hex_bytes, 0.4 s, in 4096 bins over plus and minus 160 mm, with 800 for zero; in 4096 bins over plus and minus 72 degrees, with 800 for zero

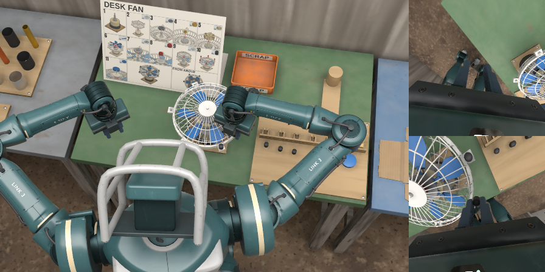R 39 1405 676, 0 100 0, 89 0 -45, 14. L -314 1346 663, -1 100 1, 88 0 47, 29. Base. Camera 1574, -3 90 43, 100 4 0

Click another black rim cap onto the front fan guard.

55E3477597FB8008F6FF9800800800800800800BC2800800800
